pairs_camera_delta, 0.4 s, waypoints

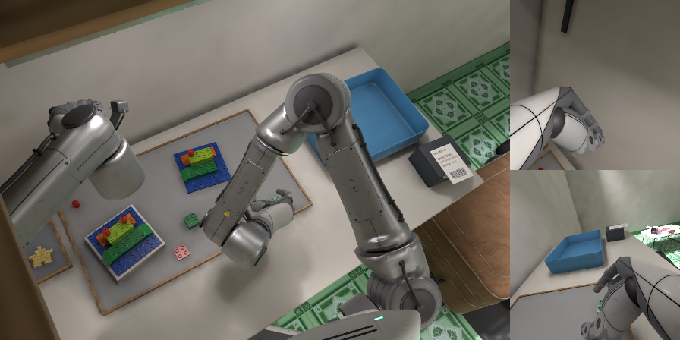R 30 63 1079, -27 -31 91, 96 -15 23, 35, tips 13 15 134, 16 86 136, 7 47 80, -11 44 71. L -314 -122 808, 2 -45 89, 99 14 5, 0, tips 17 -43 133, 19 -56 136, 7 -47 74, -11 -45 66. Camera 1065, 12 -47 -88

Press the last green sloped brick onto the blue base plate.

R: position x=+38 y=+37 z=+18 rotation rx=-1.8 ry=+1.6 rz=+1.1 grip=-1 thumb thumb_x=+1 thumb_y=+0 thumb_z=+0 index index_x=+0 index_y=+0 index_z=+0 middle middle_x=+0 middle_y=+0 middle_z=+0 ring ring_x=+0 ring_y=+0 ring_z=+0 | L: position x=+0 y=+0 z=+0 rotation rx=-0.1 ry=-0.1 rz=+0.0 thumb thumb_x=+1 thumb_y=-3 thumb_z=-1 index index_x=+0 index_y=+4 index_z=-1 middle middle_x=+0 middle_y=+0 middle_z=+0 ring ring_x=+0 ring_y=+1 ring_z=+1
